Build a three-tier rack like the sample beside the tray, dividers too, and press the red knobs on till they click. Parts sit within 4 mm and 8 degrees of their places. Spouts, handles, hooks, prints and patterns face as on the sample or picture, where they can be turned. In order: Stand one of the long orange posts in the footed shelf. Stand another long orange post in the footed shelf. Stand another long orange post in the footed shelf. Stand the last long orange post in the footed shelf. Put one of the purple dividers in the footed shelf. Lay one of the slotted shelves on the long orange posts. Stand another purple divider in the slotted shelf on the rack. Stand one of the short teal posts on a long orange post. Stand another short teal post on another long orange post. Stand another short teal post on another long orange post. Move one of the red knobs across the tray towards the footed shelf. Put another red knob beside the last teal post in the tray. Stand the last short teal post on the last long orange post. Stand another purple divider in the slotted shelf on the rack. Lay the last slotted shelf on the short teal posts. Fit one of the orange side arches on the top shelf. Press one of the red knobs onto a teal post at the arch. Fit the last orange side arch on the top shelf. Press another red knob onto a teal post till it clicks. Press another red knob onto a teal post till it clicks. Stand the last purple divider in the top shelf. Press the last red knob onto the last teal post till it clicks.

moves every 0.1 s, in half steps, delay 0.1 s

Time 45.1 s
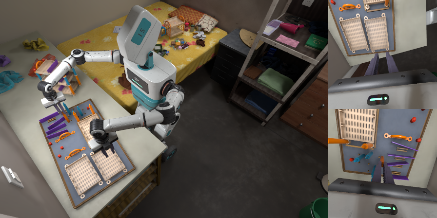C553 R331773441500600500419500441008e362703510 L435741354500600500579500562027e508671373

R522450481e506470486
R541448463
R559458447
R571472437
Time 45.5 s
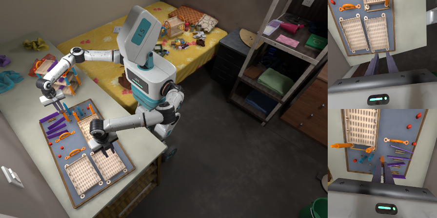C553 R335764437500600500419500441008e363698507 L435741354500600500579500562027e508671373

R576484434
R578488433
R578490431
R578492431
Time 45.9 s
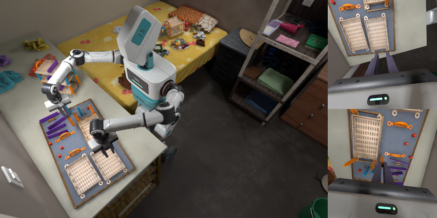C553 R351759423500600500419500441008e366695497 L435741354500600500579500562027e508671373

R578494431
R578496433
R578498433
R576500434
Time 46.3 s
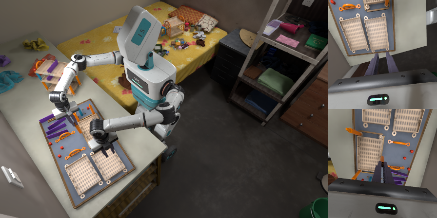C553 R369758408500600500419500441008e373694483 L435741354500600500579500562027e508671373

R566504441
R552510451
R534516467
R522518481
